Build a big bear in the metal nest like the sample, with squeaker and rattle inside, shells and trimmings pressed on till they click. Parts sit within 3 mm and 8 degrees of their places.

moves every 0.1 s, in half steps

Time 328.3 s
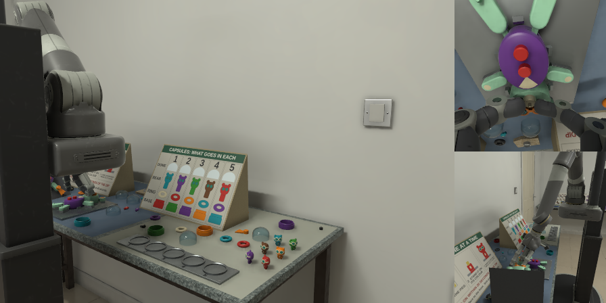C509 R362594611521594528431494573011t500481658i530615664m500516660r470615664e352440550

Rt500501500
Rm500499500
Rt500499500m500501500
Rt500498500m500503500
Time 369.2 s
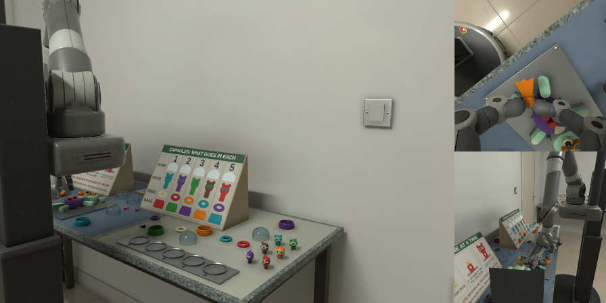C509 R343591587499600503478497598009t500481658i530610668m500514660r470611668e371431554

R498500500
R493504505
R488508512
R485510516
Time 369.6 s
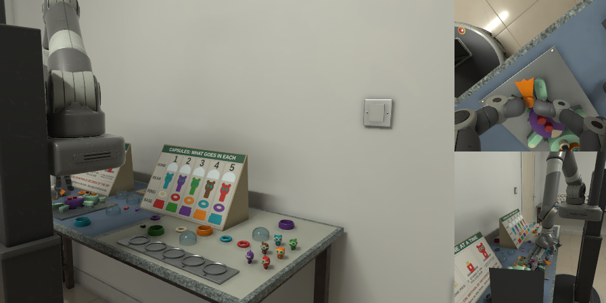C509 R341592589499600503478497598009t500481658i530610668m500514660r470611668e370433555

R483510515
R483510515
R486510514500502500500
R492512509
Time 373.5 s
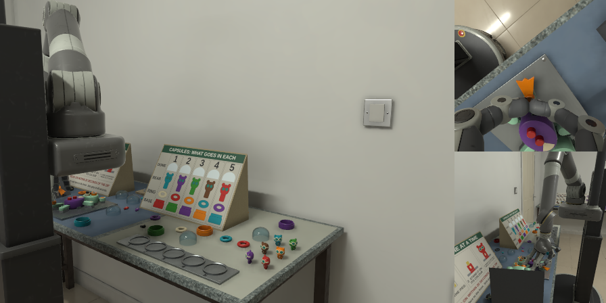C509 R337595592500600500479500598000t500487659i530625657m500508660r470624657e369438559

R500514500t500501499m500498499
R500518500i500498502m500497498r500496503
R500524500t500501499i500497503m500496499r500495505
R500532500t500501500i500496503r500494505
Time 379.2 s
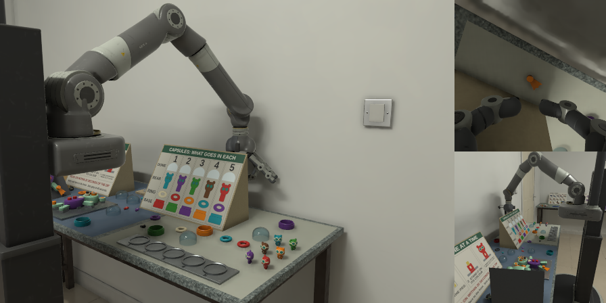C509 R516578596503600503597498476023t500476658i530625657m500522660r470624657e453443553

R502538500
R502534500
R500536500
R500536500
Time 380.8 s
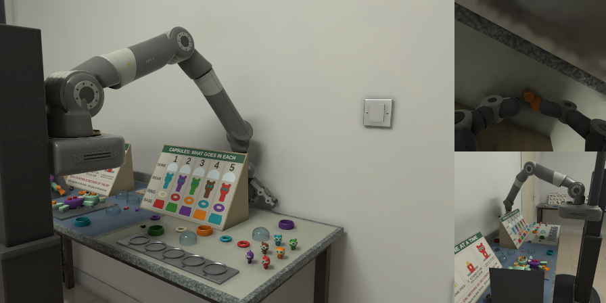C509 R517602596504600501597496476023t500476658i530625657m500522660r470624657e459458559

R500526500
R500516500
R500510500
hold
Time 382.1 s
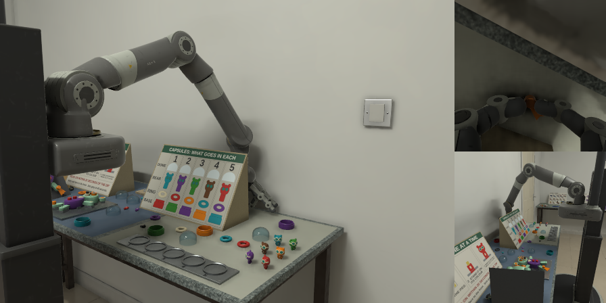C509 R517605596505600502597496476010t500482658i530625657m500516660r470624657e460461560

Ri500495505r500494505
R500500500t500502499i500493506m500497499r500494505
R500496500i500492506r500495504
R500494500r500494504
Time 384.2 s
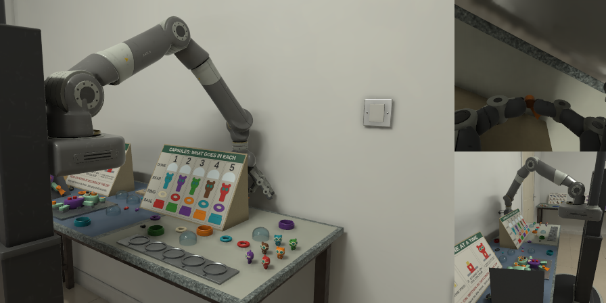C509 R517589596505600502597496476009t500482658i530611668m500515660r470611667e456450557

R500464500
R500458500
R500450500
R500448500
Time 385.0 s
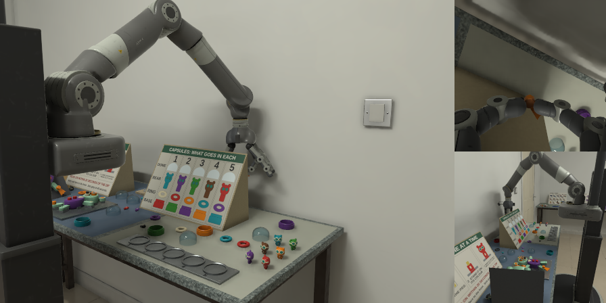C509 R516568596505600502597496476009t500482658i530611668m500515660r470611667e450438552

R494444499
R488426498
R478408496
R460406495
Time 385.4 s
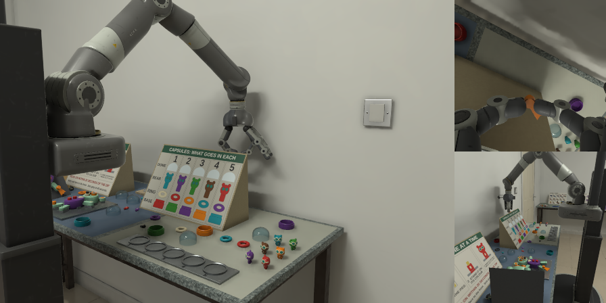C509 R513550596505600502597496476009t500482658i530611668m500515660r470611667e443429547

R444414495
R428428494
R415444490
R403466488
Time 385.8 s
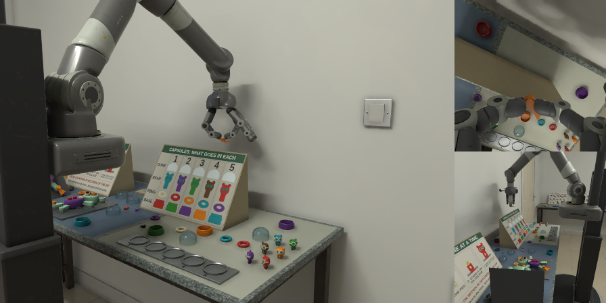C509 R496535594505600502597495475009t500482658i530611668m500515660r470611667e430417537

R396484489
R396502489
R396512489
R396518489
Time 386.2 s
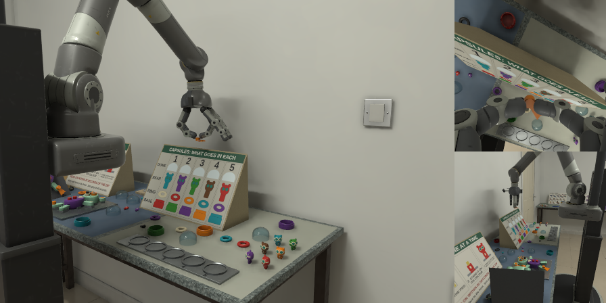C509 R472536591505600502597495475009t500482658i530611668m500515660r470611667e419410529

R398520489498502500500
R398522489498508500500
R396524489500512502500
R396524489500514502500
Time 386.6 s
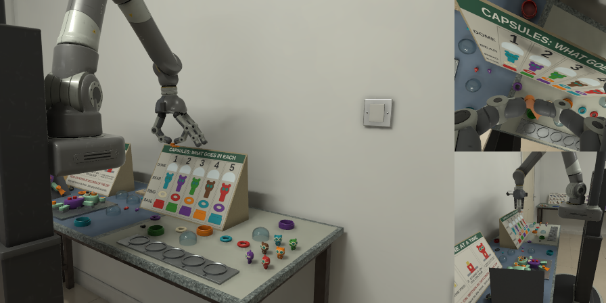C509 R449541588505600501595495469009t500482658i530611668m500515660r470611667e411406524

R398524489500514502500
R398524489500514502500
R400526489500514502500
R400526491500514500500
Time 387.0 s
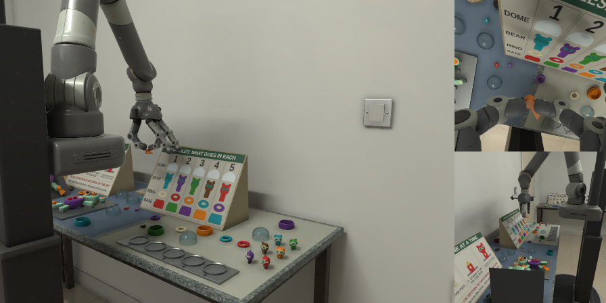C509 R427547586505600500591495458009t500482658i530611668m500515660r470611667e404405521

R398526491500516500500
R398528493500516502500
R400530493500516502500
R402530492500518502500
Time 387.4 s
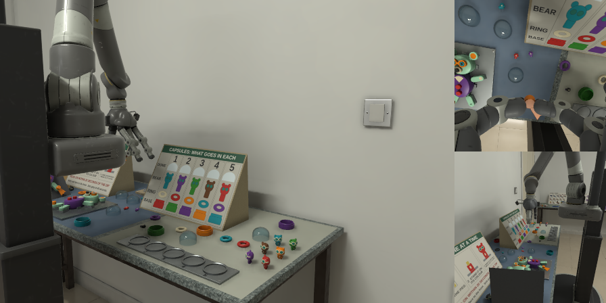C509 R404553584505600499585495447009t500482658i530611668m500515660r470611667e397406523

R400530491500518500500
R400532491500518500500
R402534492502520502500
R404538490502522502500
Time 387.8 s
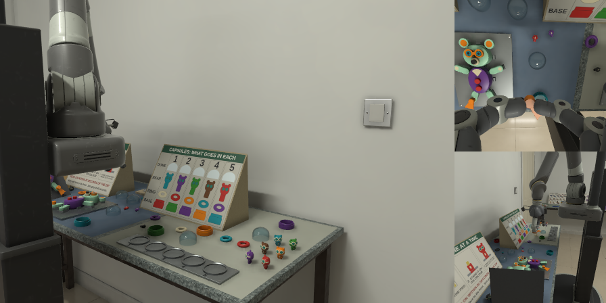C509 R382561582505600499576495435009t500482658i530611668m500515660r470611667e388409528

R404540490500522502500
R404542492500524502500
R408546493502524500500
R418558492502524500500
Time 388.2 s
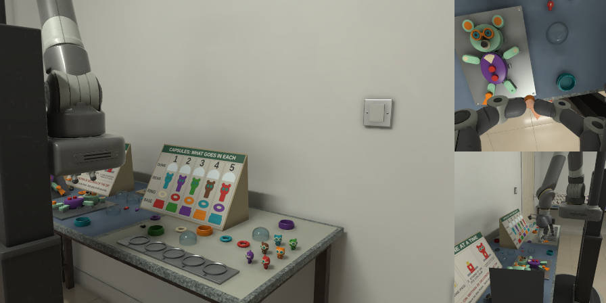C509 R361571580506600498562495422009t500482658i530611668m500515660r470611667e373415533

R430568496500524502500e418550527
R455572501500516502500e428554528
R482568501502506502500e458546533
R498554500502502502500e476536532
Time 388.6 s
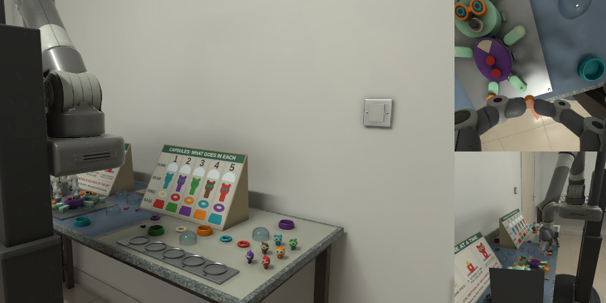C509 R352587579505600497554495416009t500482658i530611668m500515660r470611667e358427540

R504540501e484528524
R502526500
R502516500
hold
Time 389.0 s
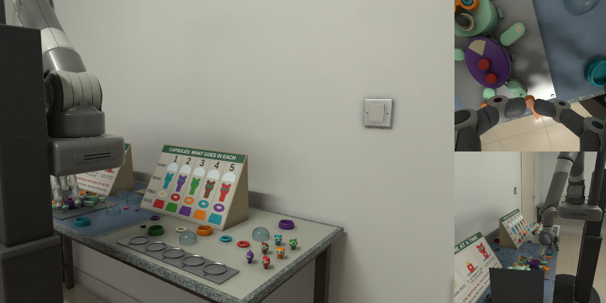C509 R352592580505600498553496416009t500482658i530611668m500515660r470611667e355432544

hold
hold
hold
R495504503500498500500
R488510508500496500500
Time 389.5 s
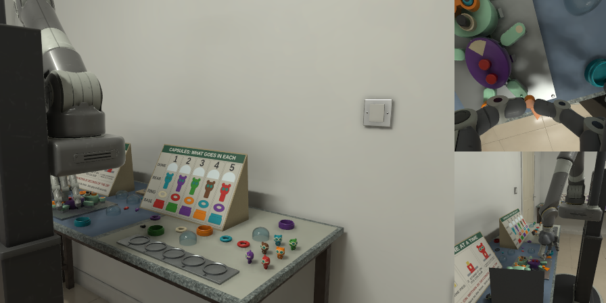C509 R352593580504600498554496416009t500482658i530611668m500515660r470611667e355432544

R486512510500496500500
R486510510500496500500
R493510505
R498510502
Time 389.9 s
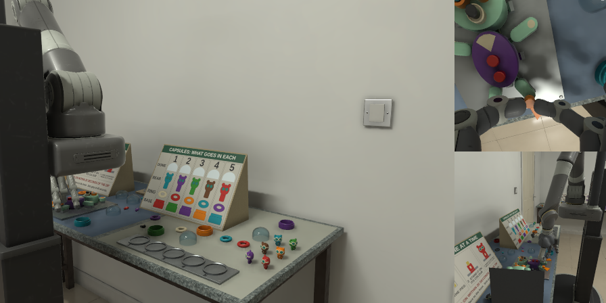C509 R349595582505600498556495417009t500482658i530611668m500515660r470611667e353435546

R500510500
R502508500
R502506500
R500506500
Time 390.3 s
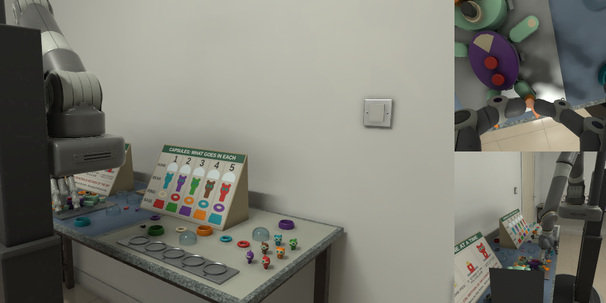C509 R349597582505600498556496417009t500482658i530611668m500515660r470611667e353436547

hold
hold
hold
R502502498500502500500
R504502499
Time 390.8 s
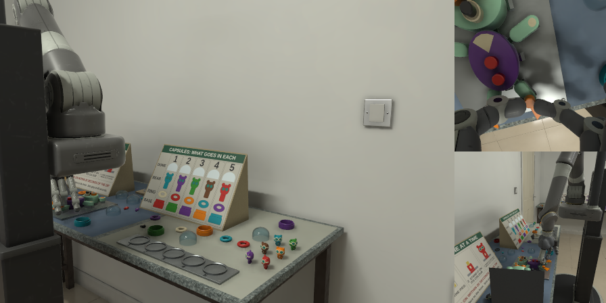C509 R349597582504600498556496417009t500482658i530611668m500515660r470611667e353436547

R504502499500502500500
hold
hold
hold
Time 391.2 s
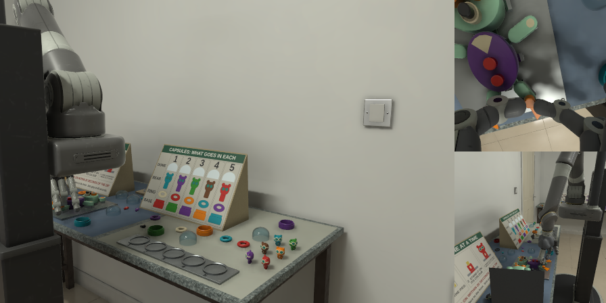C509 R350597582504600498555496417009t500482658i530611668m500515660r470611667e353436547

Rt500501500m500498499
Rt500501500m500499500
Rt500498500m500502500
Rt500497500m500503500
Rt500495500m500505500
R502500500t500494500i500504497m500506500r500504497
Rt500496500i500509494r500508494
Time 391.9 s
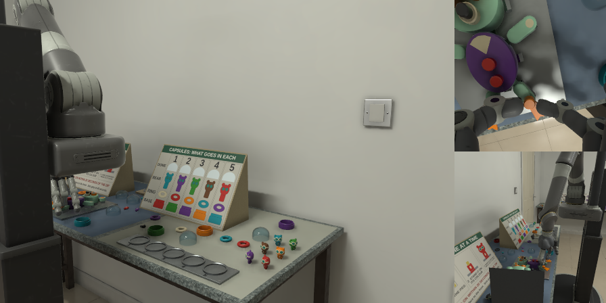C509 R350598582504600498555496417018t500478658i530612667m500519660r470612667e353437548

Rt500498500i500510492r500510492
Ri500508493r500509493
Ri500505495
R500494498502500502500i500504497r500503497
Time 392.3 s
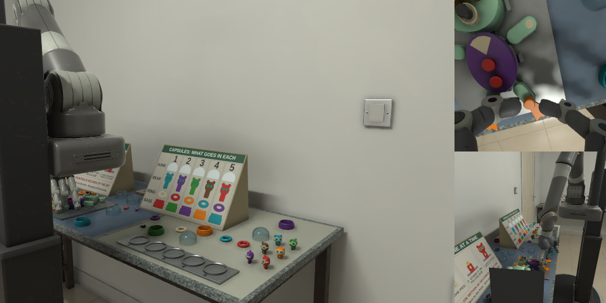C509 R350598582504600498555496417023t500476658i530622659m500522660r470623658e353437548

R503486496503500507500
R502486498503500509500r500501499
R502492498
R500498500
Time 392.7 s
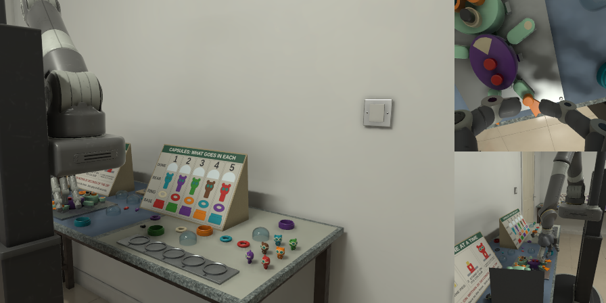C509 R350595582500600500555500417023t500476658i530625657m500522660r470624657e358433548

hold
Rt500505500m500495500
hold
Rm500495500
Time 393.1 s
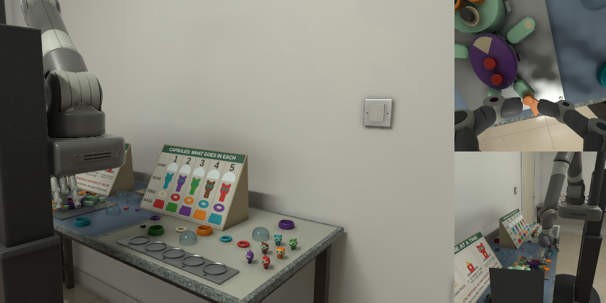C509 R350595582500600499555499417016t500479658i530624657m500519660r470624657e358433548

Rt500504500m500495500
Rm500495500
Rt500503500m500495500
Rt500504500m500495500
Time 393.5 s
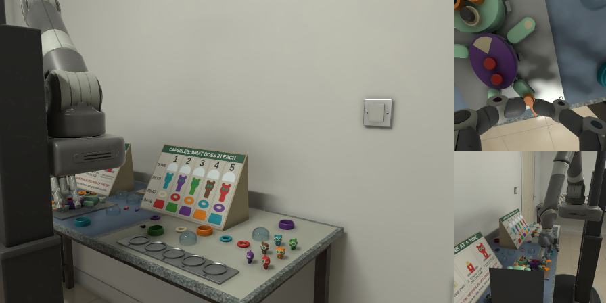C509 R350595582500600499555499417007t500482658i530624657m500513660r470624657e358433548

Rt500504500m500495500
Rt500504500m500495500
Rt500505500
R500504500t500505500
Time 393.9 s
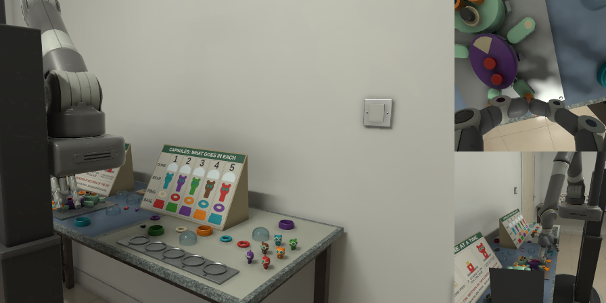C509 R350595582500600499555499417000t500486658i530624657m500508660r470624657e358433548

R500510500t500502499
R500516500i500499501m500497498r500498502
R500520498i500497502r500496504
R502528498i500496503r500495504
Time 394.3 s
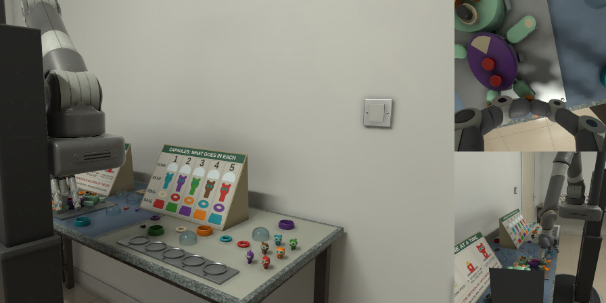C509 R350597582500600500555500417000t500488657i530623659m500508659r470623658e358435550

R502536498500500500500i500497503r500494505
R502538498i500495504m500496501r500495504
R502536498
hold
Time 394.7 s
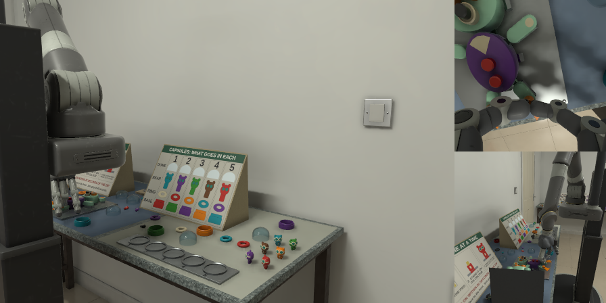C509 R350598582499600501555501417000t500488654i530617663m500509656r470617663e358435551

hold
R502506498t500499505m500498505
R504476499t500487514i500503497m500510511r500504497
R509456508t500472517i500507494m500531517r500507494
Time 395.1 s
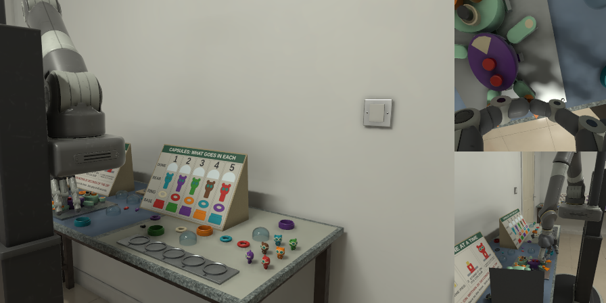C509 R350596582500600500555500417002t500485660i530617663m500510662r470617663e358434548

R519440517t500468514i500508493m500534514r500508494
R533436530m500525508
R542434542t500487503i500503498
R542440542
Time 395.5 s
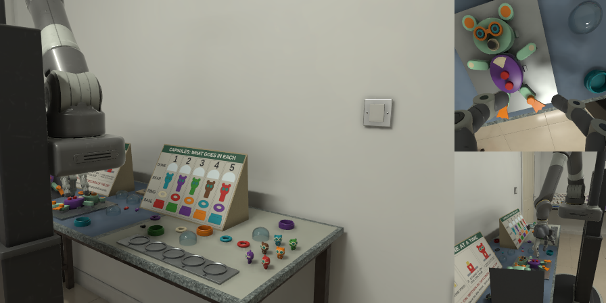C509 R357582588500600500555500417066t500454675i530625656m500544676r470624657e365425543

R536452537
R526464529
R519474521
R514484513
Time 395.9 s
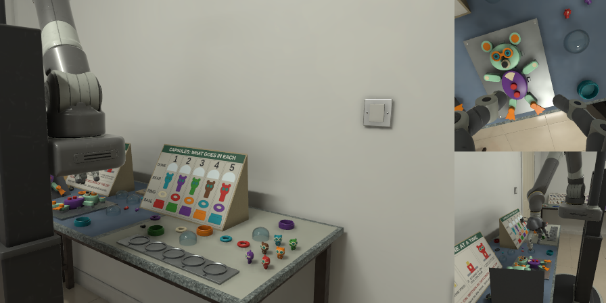C509 R363573595500600500555500417069t500453674i530625657m500545676r470624657e369421541

R509490508
hold
hold
hold
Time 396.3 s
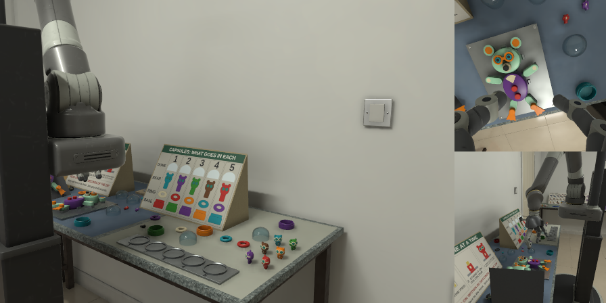C509 R364572596500600500555500417069t500453674i530625657m500545676r470624657e370421540

hold
hold
hold
hold
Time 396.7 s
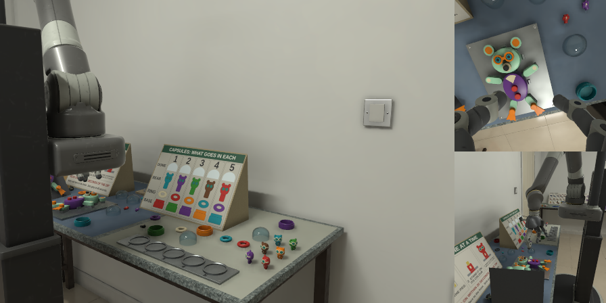C509 R364572596500600500555500417069t500453674i530625657m500545676r470624657e370421540

hold
hold
hold
hold
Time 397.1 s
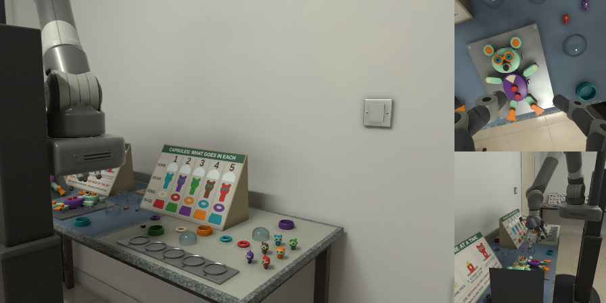C509 R364572596500600500555500417069t500453674i530625657m500545676r470624657e370421540

done
